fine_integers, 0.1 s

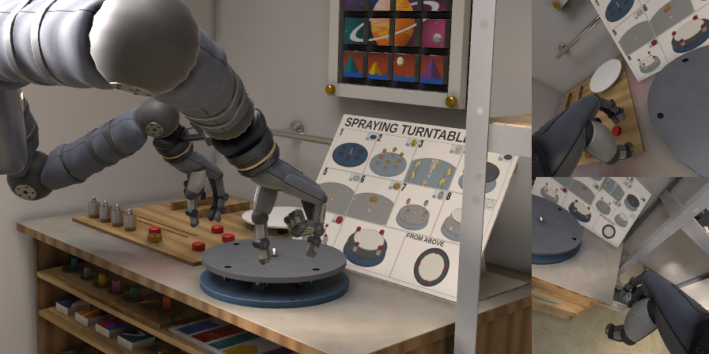R 452 -239 152, 0 0 -100, 99 17 0, 36, tips 15 12 124, 15 81 125, 6 44 74, -10 40 66, -21 39 59. L 467 231 91, 0 0 -100, -82 -57 0, 41, tips 15 -19 124, 23 -75 125, 7 -75 125, -10 -40 66, -21 -39 59. Base. Camera 46 -1277 461, 33 93 -18, 94 -34 1
45169,-23941,15184,-20271,-23992,5,3580,1515,1168,12406,1470,8144,12489,620,4352,7404,-976,4040,6581,-2149,3890,5944,46720,23090,9113,27798,-14586,94,4127,1515,-1861,12432,2327,-7473,12518,661,-7503,12500,-995,-4004,6558,-2128,-3913,5907,0,0,0

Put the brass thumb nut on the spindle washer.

45169,-23949,15198,-20280,-23997,11,3603,1436,1183,12398,1472,8164,12490,621,4353,7415,-979,4042,6589,-2128,3891,5951,44862,27682,9101,27829,-14537,71,4142,1515,-1761,12432,2328,-7469,12542,661,-7486,12519,-995,-4004,6658,-2127,-3913,6007,4,0,-2
